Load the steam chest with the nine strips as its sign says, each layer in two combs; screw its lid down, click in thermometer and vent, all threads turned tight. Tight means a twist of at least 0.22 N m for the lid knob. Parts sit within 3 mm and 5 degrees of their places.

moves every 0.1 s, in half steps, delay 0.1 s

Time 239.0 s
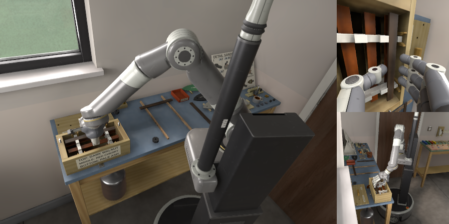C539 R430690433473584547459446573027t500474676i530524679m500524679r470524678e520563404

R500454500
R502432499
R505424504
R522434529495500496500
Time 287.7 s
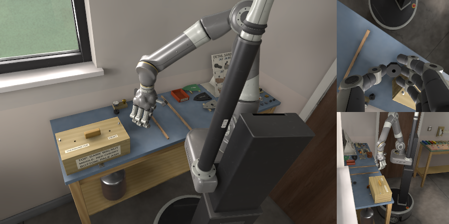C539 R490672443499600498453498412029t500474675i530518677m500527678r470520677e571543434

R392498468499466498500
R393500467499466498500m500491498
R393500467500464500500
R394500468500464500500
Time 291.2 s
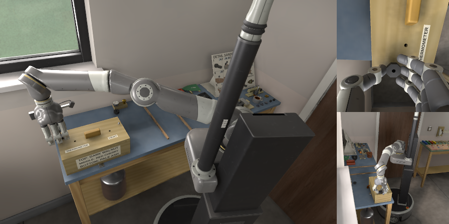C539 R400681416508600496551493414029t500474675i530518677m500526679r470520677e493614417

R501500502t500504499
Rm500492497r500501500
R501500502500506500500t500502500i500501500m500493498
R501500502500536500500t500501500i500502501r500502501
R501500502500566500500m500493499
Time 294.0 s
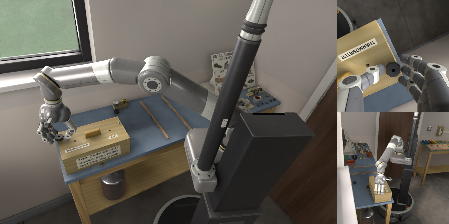C539 R400681416492600494400492496045t500466676i530529678m500534679r470530678e501589407

hold
hold
R500498500501500506500
R502496499503500514500
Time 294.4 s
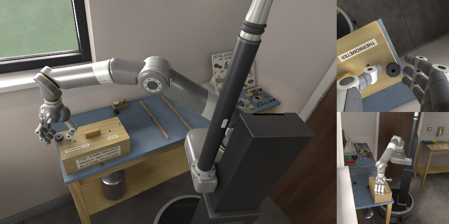C539 R400681416492600494400492496050t500463676i530535678m500536678r470535678e501589407

R502492499504500520500
R501490497505500522500
R501492497505502522500
R501494497503502519500
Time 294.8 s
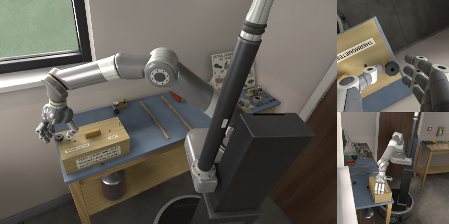C539 R400680416479598497402479496050t500463676i530535678m500536678r470535678e507579405

R502496499501500511500
hold
hold
hold
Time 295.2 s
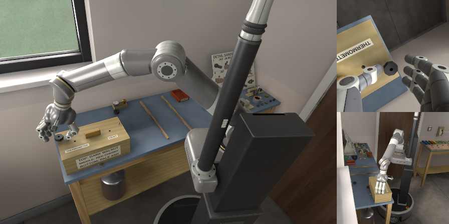C539 R400679415470596499405470496050t500463676i530535678m500536678r470535678e511574404

R493500499
R485500497
R483500482
R481498465
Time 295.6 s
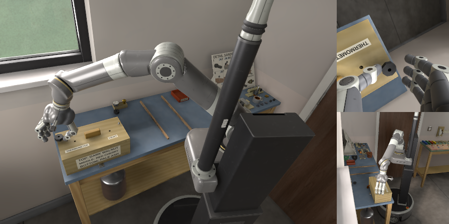C539 R398679415471596499404471496051t500462676i530535678m500536678r470535678e509576404

R467502461
R456502474t500505499
R451500497t500506499
R454500516t500507499
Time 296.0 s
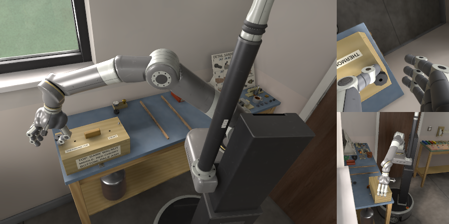C539 R393679408471596499404471496055t500458677i530535678m500536678r470535678e506581401

R463500533
R476502547t500504499
R495502555
R515504553t500497500
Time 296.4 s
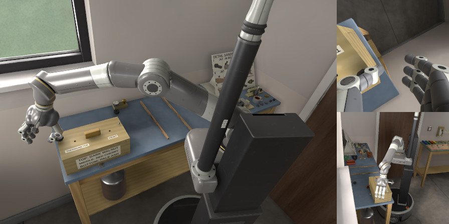C539 R384678412471596499404471497045t500468675i530535678m500536678r470535678e500590404

R532504538t500494501
R542504523t500492502
R548502504t500491502
R547502486t500491502
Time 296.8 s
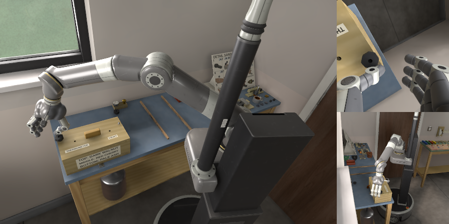C539 R389679422471596499404471496045t500468674i530535678m500536678r470535678e504585408

R538500468t500492501
R526500456t500494501e515476469
R507500446e504492466
R489500449
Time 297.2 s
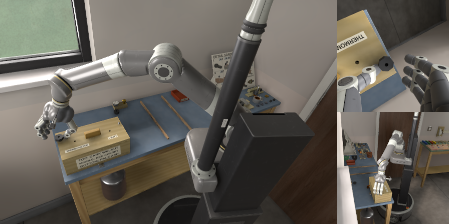C539 R397679417470596499405470496055t500458676i530535678m500536678r470535678e509577405

R471500463t500503500
R460500476t500504500
R453502493t500506499
R453502514t500508499
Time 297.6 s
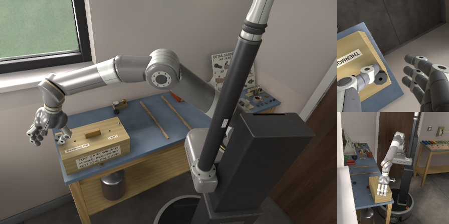C539 R393679408471596499404471496058t500455677i530535678m500536678r470535678e506581401

R462500534t500508499
R476500547t500507499
R496502559
R516504555
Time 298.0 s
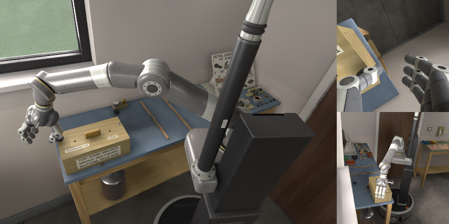C539 R384678412471596499404471497047t500466675i530535678m500536678r470535678e500590404

R533502539t500495501
R543502520t500494502
R546502500t500492502
R545498487t500493501
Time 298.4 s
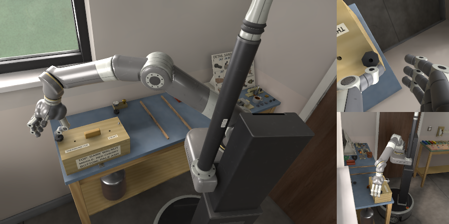C539 R390679422471596499404471496046t500467675i530535678m500536678r470535678e504584408

R536500469t500494501
R525500454t500494501
R506500447
R487500450
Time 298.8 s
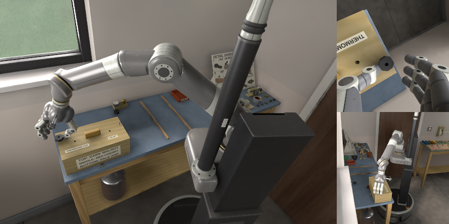C539 R398679417470596499405470496054t500459677i530535678m500536678r470535678e509576405

R470500462t500503499
R460502476t500505499
R452502494t500507499
R453500514t500507499
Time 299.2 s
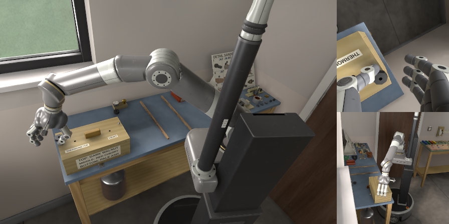C539 R393679408471596499404471496057t500456677i530535678m500536678r470535678e506581401

R462500534t500507499
R476500547t500506499
R495500555
R513502554
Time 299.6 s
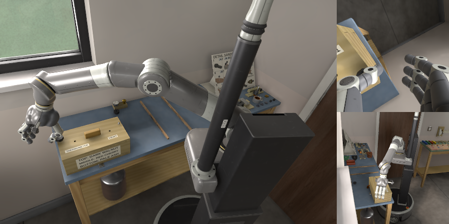C539 R384678413471596499404471496047t500466675i530535678m500536678r470535678e500590404

R531502540t500496501
R542504523t500494501
R546500500t500494501
R546498484t500493501e529456482
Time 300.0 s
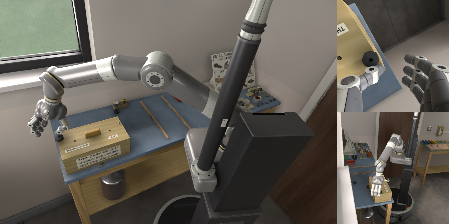C539 R390679422471596499404471496046t500467675i530535678m500536678r470535678e504584408

R538498470t500493501e522466474
R524500455e514478475
R504500448e503494476
R487500450
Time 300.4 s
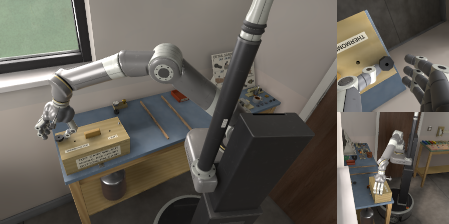C539 R398679417470595499405470496054t500459676i530535678m500536678r470535678e509576405

R470500462t500502500
R457500475t500504500
R452500496t500506500
R453500514t500507500
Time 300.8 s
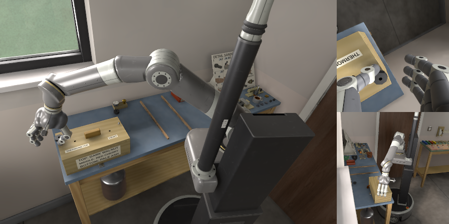C539 R393679408471596499404471496057t500456676i530535678m500536678r470535678e506581401

R462500534t500507499
R476500547
R495500555t500502499
R514502551t500499500
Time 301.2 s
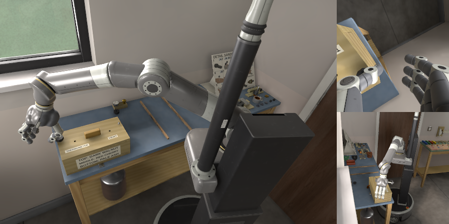C539 R385679413471596499404471496047t500466675i530535678m500536678r470535678e500590404

R530502538t500496501
R542502523t500494501
R548502504t500493502
R547502486t500492502
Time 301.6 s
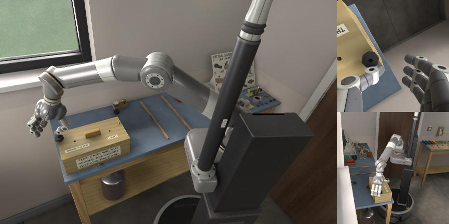C539 R390679422471596499404471496045t500468675i530535678m500536678r470535678e504584408

R536500469t500492502
R526500459
R519500467
R517500486t500499500
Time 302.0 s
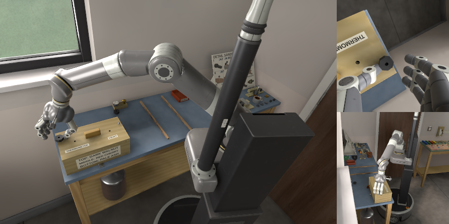C539 R398679417470596499405470496054t500459677i530535678m500536678r470535678e509576405

Rt500500499
Rt500501499
R500500500t500502499
Rt500503500
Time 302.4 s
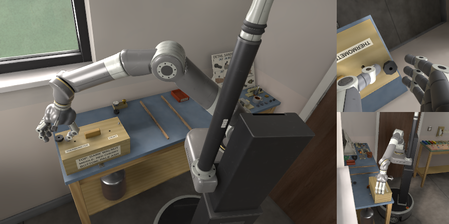C539 R400679415471596499405471496054t500459676i530535678m500536678r470535678e510574404

Rt500504500i500497500m500496500r500496500
R500500500503494494500t500505500i500496500
R500502500504488486500t500503499i500499500m500498500r500498500
R498506501504484482500t500514497i500494499m500493499r500493499
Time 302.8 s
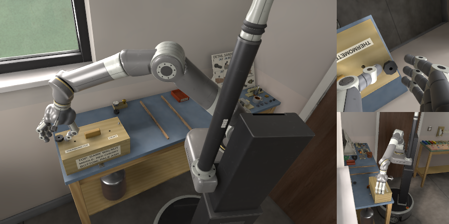C539 R400679415472596499404472494048t500463676i530533678m500533678r470533678e510575404

R498508501504482478500t500504499i500499500m500498500r500498500
R498508501505480475500t500513497i500493499m500493498r500493498
R497506499504480478500t500497501i500501500m500502500r500503500
R500506500503482480500t500496502i500502501
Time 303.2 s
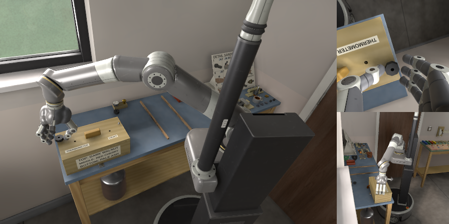C539 R400681415491600500403491478035t500470674i530529677m500528677r470527677e501589405

R500504500501486486500t500494502r500504501
R500504500500492491500r500502501
Rt500499500
hold
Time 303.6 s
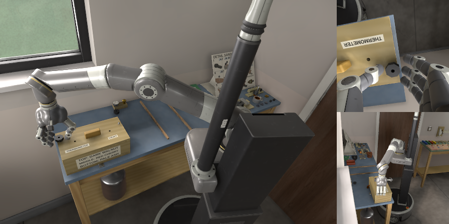C539 R400682415500600500405500470043t500466676i530531678m500531678r470532678e497597406

hold
R500500500500460500500
R500500500500418500500
R500500500500404500500
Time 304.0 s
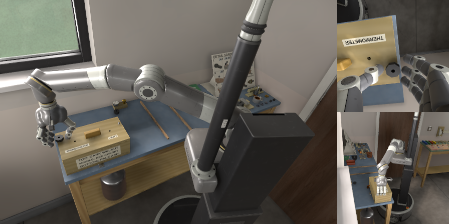C539 R400682415500600500409500459043t500466676i530531678m500531678r470532678e497597406

R500498500500402500500
R500500500500402500500
R500500500500402500500
R502500499500404500500
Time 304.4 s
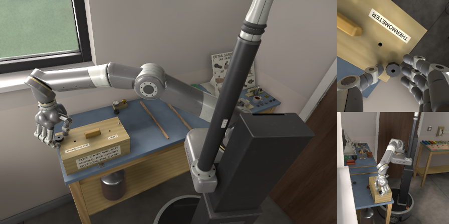C539 R400681415500600500461500408043t500466676i530532678m500531678r470532678e497597410

R500498500500404500500
R500500500500402500500
R500500500500410500500
R502500499500444500500
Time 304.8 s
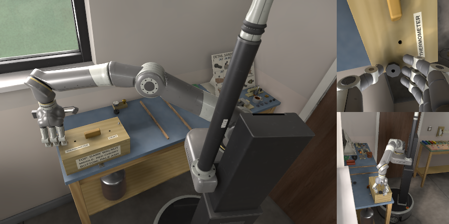C539 R400681415500600500533500406043t500466676i530532678m500531678r470532678e498597413

hold
R500500500500498500500
hold
hold
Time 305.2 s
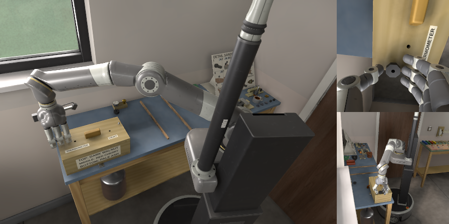C539 R400682415500600500556500417043t500466676i530532678m500531678r470532678e498597413

Rt500505500i500496500m500497501r500496500
Rt500512500i500488500m500489501r500488500
Rt500512500m500488500
Rt500509498i500495499m500495499r500495499
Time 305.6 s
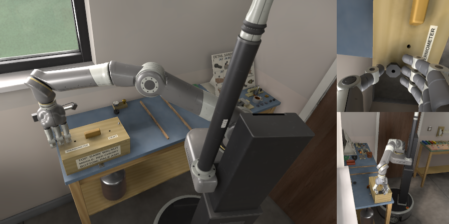C539 R400682415500600500555500417036t500469676i530528678m500529679r470528678e498597413

Rt500517493i500493497m500491496r500493497
Rt500528486i500489495m500484493r500489495
R502498499t500529485i500488495m500481493r500488495
Rt500531485i500488496m500476492r500488496
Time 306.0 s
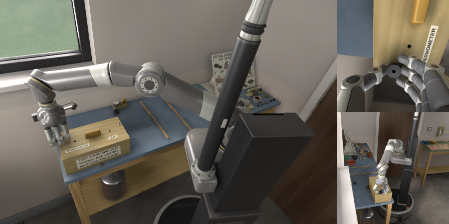C539 R400682416500600500555500417028t500477675i530517676m500528678r470517676e498597414

R504496495500506500500t500529487
R504496495500542500500t500528487m500474492e502494487
R505496493500580500500
R505496493500598500500t500525488i500501501r500501501
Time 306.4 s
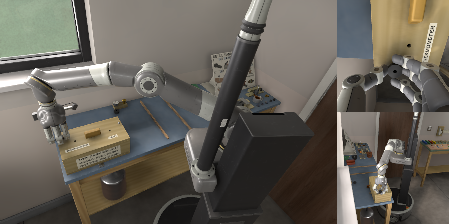C539 R400682416500600500544500410027t500479674i530506672m500529678r470506672e497598413

R502496492501602502500t500524489i500502501m500475492r500502501
R502496492503600501500t500522490i500503501r500503501
R500496491500600500500t500521491i500503501m500476493r500503501
R498496492500602500500t500520491m500477493
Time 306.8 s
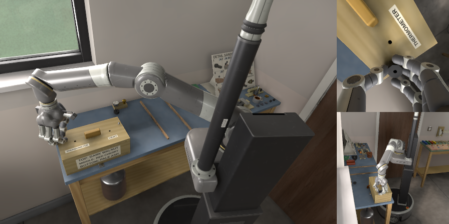C539 R400682416500600500472500404027t500479674i530507673m500529679r470507673e498597410

R496496493501602502500t500520492
R494496494503602501500r500501501
R496496493500602500500
R496498493500604500500
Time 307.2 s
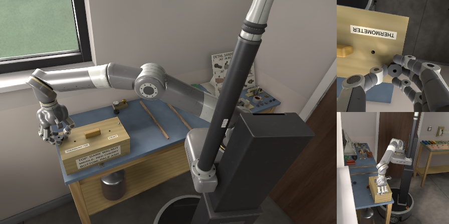C539 R401682416500600500414500450028t500478675i530509673m500529679r470509673e497596407

R496498488500604500500t500520491m500480493
R494496489501604502500t500519492i500503501m500481494r500501500e497506474
R493496490501596502500
R490496494501562502500i500505503m500484496
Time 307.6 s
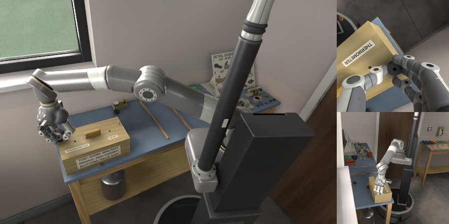C539 R401682416500600500405500531028t500477675i530508673m500527678r470510674e497597402

Rt500522491i500502501m500483495
R494498501498506501500t500523490i500499500m500482495
hold
hold
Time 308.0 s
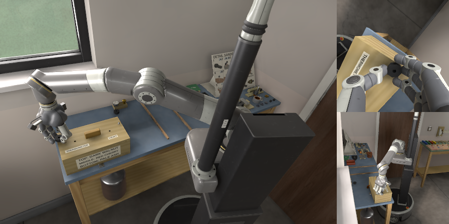C539 R401682415501600500412501547028t500477675i530511674m500528679r470511674e497598402

R494498501501518502500
R494498501501530502500
R492498502500522500500
R491498500500510500500t500522491i500501500
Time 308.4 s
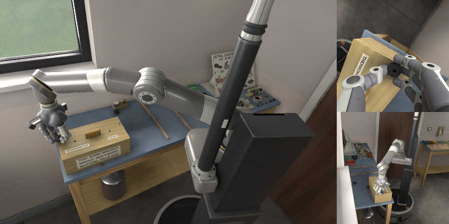C539 R401682415500600500417500556029t500477675i530510674m500529679r470511674e497597402

hold
hold
Rt500511496m500491498
Rt500500499i500499500m500499500
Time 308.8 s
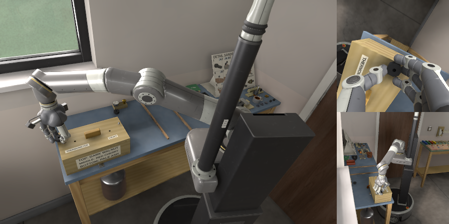C539 R401682415501600500419501559029t500477675i530511674m500528679r470511674e497598402

Rt500499500i500501500m500502500r500502500
Rt500498500i500503500m500503500r500503500
Rt500499500i500504501m500505500r500505501
Rt500495500i500514502m500507500r500513502
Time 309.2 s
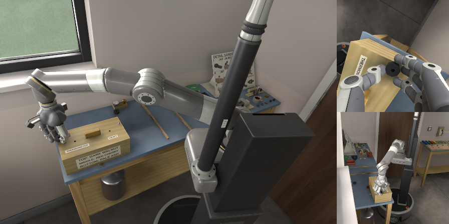C539 R400682416501600500419500559036t500472676i530512674m500530679r470513674e497598402

Rt500493499i500516502m500504499r500515502
Rt500493499i500515503m500499499r500514503
Rt500496500i500509502r500509502
Rt500499500i500505501
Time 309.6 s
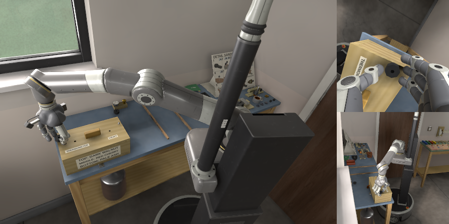C539 R400682415500600500419500559045t500465675i530528677m500534678r470528677e497599402

Rt500501501i500503501
Rt500502500
Rt500501500r500501500
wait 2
R502478499
R502458504
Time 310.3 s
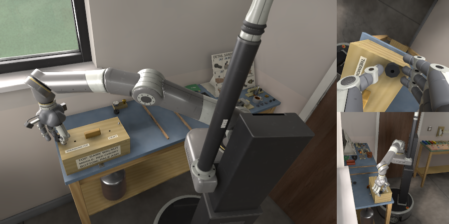C539 R400682415500600500419500559043t500466676i530532678m500532678r470531678e497598402

R511454524500494500500
R521468548500490500500
R530490572500484500500
R535512586500480500500
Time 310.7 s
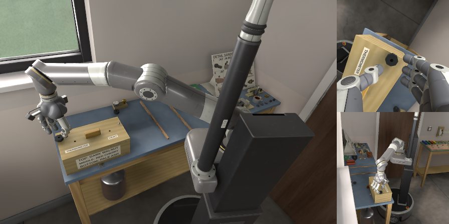C539 R402674420500600500417500556043t500466676i530532678m500532678r470531678e499593404

R539522593500480500500
R539524593499480503500
R539524593499480503500
R539526593500480500500
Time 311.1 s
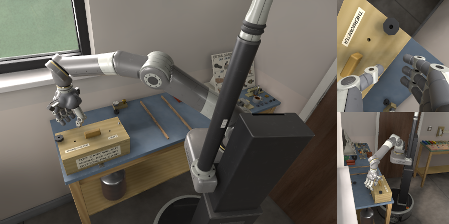C539 R410677440499600500410499543043t500466676i530532678m500532678r470531678e503586413

R539526593500480500500
R540526592501478502500
R542524591501478502500e513494541
R546526589501478502500
